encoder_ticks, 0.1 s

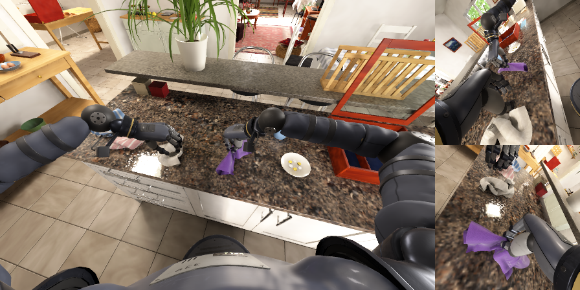R joints 70 51 -81 120 64 -55 20, 471 -98 73, 1 1 -100, 62 78 1, 0, tips 17 38 124, 23 51 126, 8 48 126, -12 44 119, -28 49 109. L joints 66 60 -70 113 113 -53 -46, 447 127 122, 2 -24 -97, -7 97 -25, 25, tips 15 -27 125, 21 -67 126, 4 -67 126, -12 -68 122, -27 -69 109. Torso joints 751. Base. Head -6 52. Camera 126 -8 546, 62 -6 -78, -10 -100 0
2845,2629,1130,3410,2779,1425,2271,0,17,38,124,23,51,126,8,48,126,-12,44,119,-28,49,109,2796,2734,1248,3333,3330,1446,1522,25,15,-27,125,21,-67,126,4,-67,126,-12,-68,122,-27,-69,109,751,0,0,2048,1983,2636

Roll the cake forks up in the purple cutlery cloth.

2842,2629,1129,3410,2776,1427,2271,0,19,70,108,18,29,115,5,38,120,-12,44,119,-28,48,109,2796,2734,1248,3334,3330,1446,1522,25,15,-27,125,21,-67,126,4,-67,126,-12,-68,122,-27,-69,109,751,0,0,2048,1984,2636
